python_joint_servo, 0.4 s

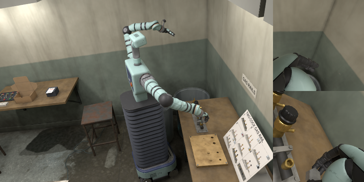R joints 8 98 -44 108 76 -18 23, 363 -466 97, 0 -1 -100, 98 22 0, 19, tips 12 22 104, 18 54 105, 3 54 105. L joints 8 145 25 111 -82 65 -59, 426 236 598, 65 -54 -53, -41 -84 36, 81, tips 13 10 103, 18 -89 104, 3 -89 105. Torso joints 377. Base. Camera -292 -1665 1287, 12 84 -53, 96 -24 -16
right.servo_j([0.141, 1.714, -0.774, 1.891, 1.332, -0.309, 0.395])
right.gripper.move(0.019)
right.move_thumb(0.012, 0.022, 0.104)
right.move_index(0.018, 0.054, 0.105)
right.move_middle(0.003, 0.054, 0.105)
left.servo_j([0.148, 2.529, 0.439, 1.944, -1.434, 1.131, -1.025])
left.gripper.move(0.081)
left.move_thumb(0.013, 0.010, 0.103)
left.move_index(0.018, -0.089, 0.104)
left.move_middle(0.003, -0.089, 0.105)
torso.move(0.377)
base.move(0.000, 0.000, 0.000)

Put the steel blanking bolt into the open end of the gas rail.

right.servo_j([0.235, 1.628, -0.831, 1.896, 1.578, -0.361, -0.007])
right.gripper.move(0.004)
right.move_thumb(0.014, 0.044, 0.097)
right.move_index(0.017, 0.039, 0.100)
right.move_middle(0.004, 0.047, 0.103)
